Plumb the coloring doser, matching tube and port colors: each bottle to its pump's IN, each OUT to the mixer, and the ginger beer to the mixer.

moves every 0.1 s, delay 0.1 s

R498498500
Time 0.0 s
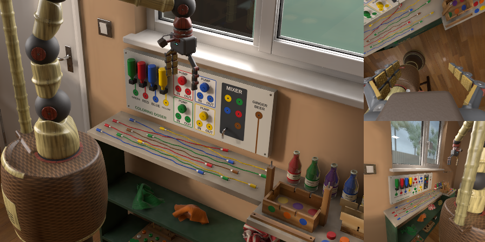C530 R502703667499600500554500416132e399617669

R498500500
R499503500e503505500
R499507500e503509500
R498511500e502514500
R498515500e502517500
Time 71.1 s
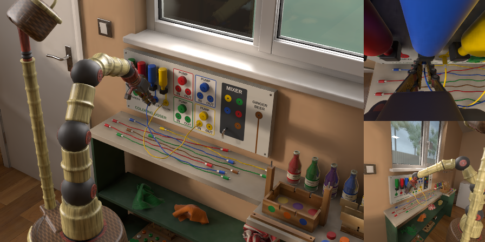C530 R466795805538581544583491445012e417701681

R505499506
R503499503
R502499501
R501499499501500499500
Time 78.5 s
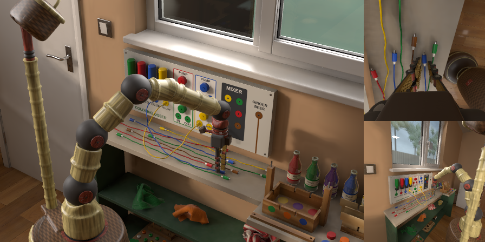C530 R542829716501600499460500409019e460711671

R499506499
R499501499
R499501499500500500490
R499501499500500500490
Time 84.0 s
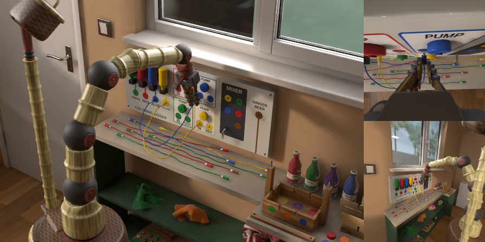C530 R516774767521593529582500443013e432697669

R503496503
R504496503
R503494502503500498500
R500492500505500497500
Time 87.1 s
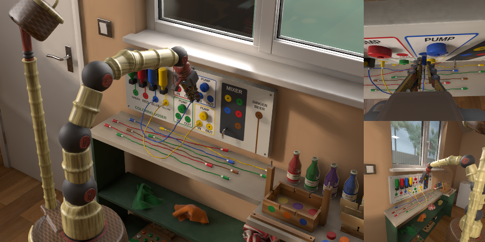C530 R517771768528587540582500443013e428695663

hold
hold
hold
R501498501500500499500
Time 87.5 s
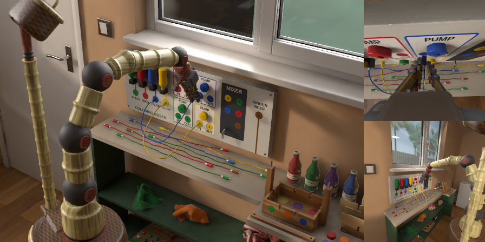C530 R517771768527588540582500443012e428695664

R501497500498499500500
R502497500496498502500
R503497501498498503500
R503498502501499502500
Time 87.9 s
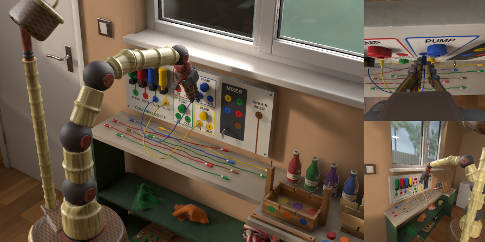C530 R517770768524590536583500445012e430696666

R504498505502500501500
R506498507502500500500
R507499509503500501500
R508498509504500501500
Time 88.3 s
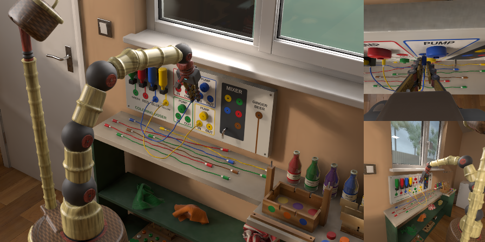C530 R518770768521591537584503445012e433697667

R509499511505501501500
R510499513506501501500
R510499513506501501500
R509500511506501501500
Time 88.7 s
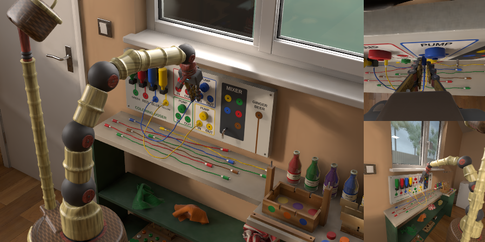C530 R518770768516590540583509446012e435697668

R505500506505501500500
R502499501
R500499499
R500499498
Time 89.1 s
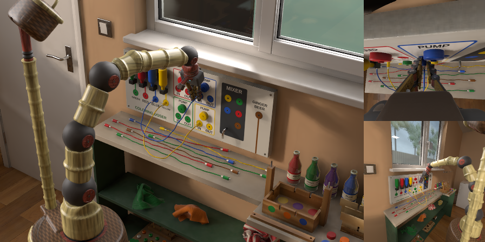C530 R519770769515589544583512446012e434697666

hold
hold
R500499498501500499510
R500499498501500499507
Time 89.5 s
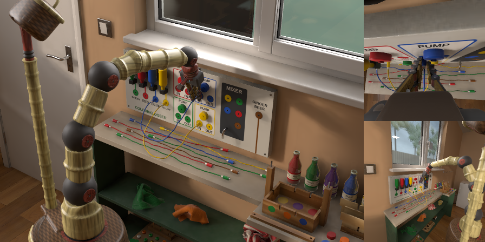C530 R519770769516588544583512446012e433696666

hold
hold
hold
hold
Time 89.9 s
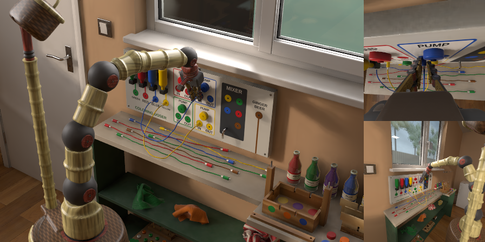C530 R519771769516588545583512446019e433696665

R496494495
R492488488
R485482479499498500500
R476480471498495500500
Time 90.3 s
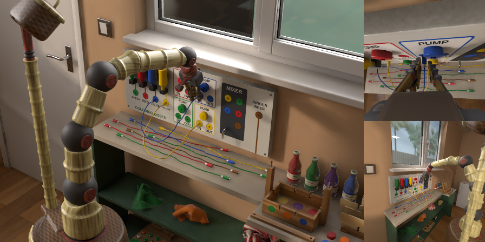C530 R516768766516588545583512446019e429695661

R466484469497491501500
R458491469496486501500
R454497471494483501500
R453499471494483501500
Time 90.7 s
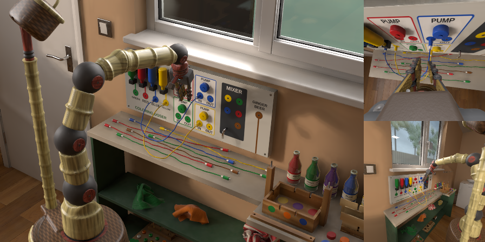C530 R501763753509590543591510459019e418691651

R453499472494482501500
R452499472494482501500
R453503476493482501500
R454510484493482500500
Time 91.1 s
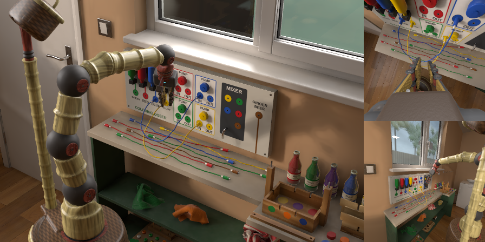C530 R481763742499593536598508483019e408690641

R457519497494481499500
R460526509495481498500
R463531516495482498500
R464533519495483497500e509499514
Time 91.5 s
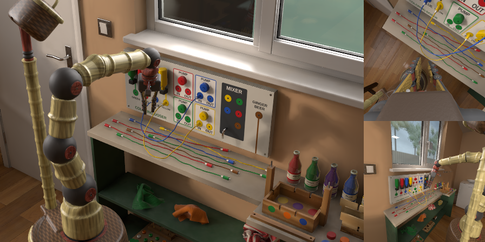C530 R463773742493596527599504510019e407691641

R465534520496483497500e510499518
R464534520496482497500
R464534520496482497500
R465533520497483497500
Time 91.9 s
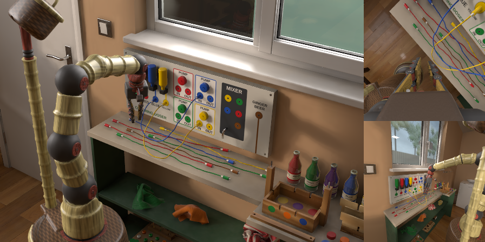C530 R448788751493598517594501535019e411691649

R465534520497483497500
R465534520496483497500
R464533520496483497500
R464534520497483497500
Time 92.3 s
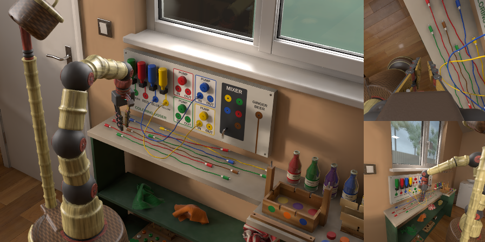C530 R433803760495599509582499558019e412694662

R465534520497483497500
R466533521497483497500
R475530525497485497500
R489524531498488498500
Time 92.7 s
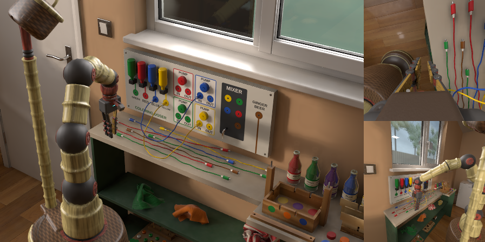C530 R418818770499600502564499576019e410700679

R502515531499492499500
R509506524
R509500513
R505498504
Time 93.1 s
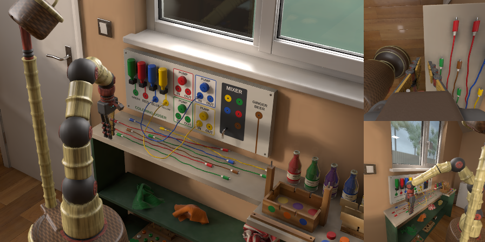C530 R419825782500600499557500582019e411705690

hold
hold
hold
R508498504
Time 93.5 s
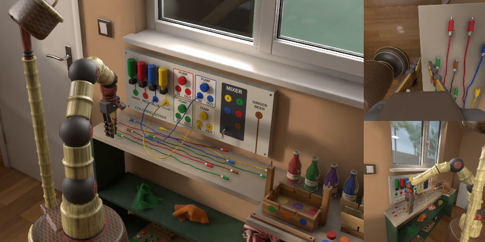C530 R420825783500600500557500582019e411705691

R517498509
R522499512500499500500
R523501512
R516505508
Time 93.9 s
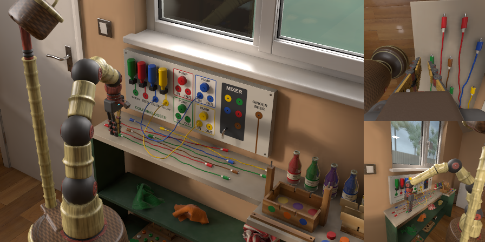C530 R427825787500600500556500583019e415707695

R508510503
R501513500
R500512499
R499507499
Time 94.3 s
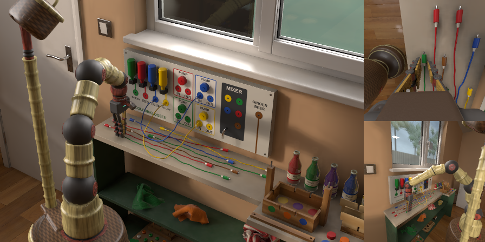C530 R430830789500600500556500583019e416710698

R500501499
hold
R500501499500500500492
hold
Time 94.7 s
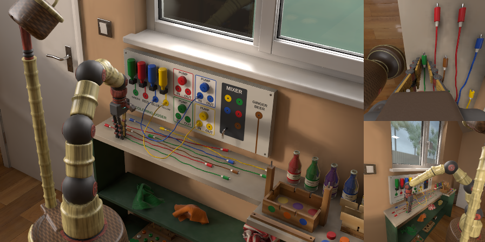C530 R430831789500600500556500583019e416710699

hold
hold
hold
hold
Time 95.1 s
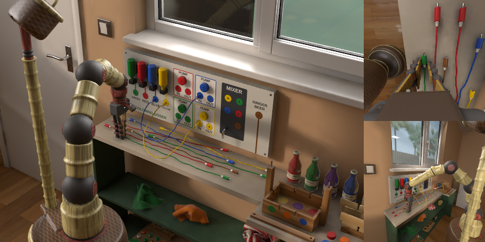C530 R430831789500600499556500583013e416710699

hold
hold
R497490496
R493481491
R482477480
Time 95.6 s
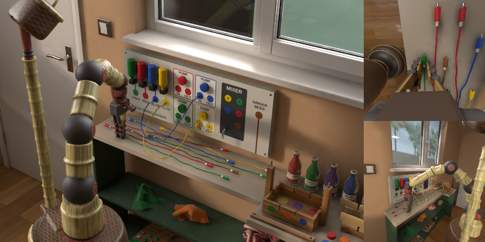C530 R430829788500600500556500583013e415708696

R473481470501501501500
R470480471502506502500
R474477477503512503500
R482475488503516504500
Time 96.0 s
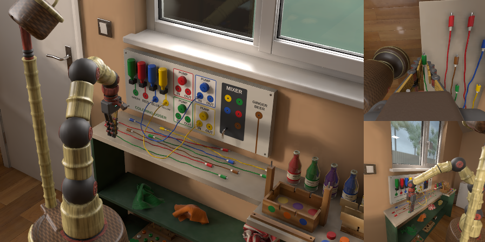C530 R419821777499600503561499579013e411701682

R489474496504518504500
R494475501504518504500
R496475502504518504500
R496475502504518505500
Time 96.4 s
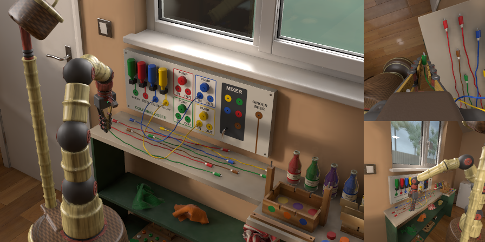C530 R414811776495599510580498560013e410697674

R497475503504517504500
R499478505505517503500
R502481509505518503500
R507485513505518503500
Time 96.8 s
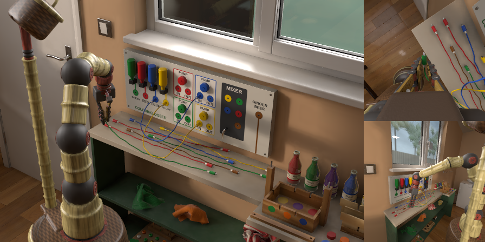C530 R413801778493598518593499537013e410695668

R510488517506518502500
R511492518506518500500
R511495519506518499500
R511497519506517499500
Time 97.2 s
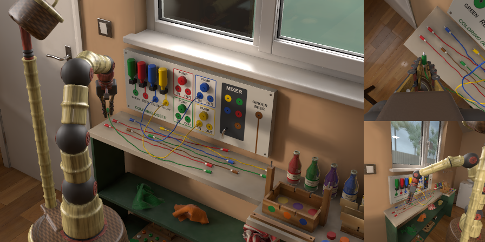C530 R418798786498596527599499511013e410695670

R511497520506517499500
R511497520506518499500
R511497519506518499500
R511498519506518498500
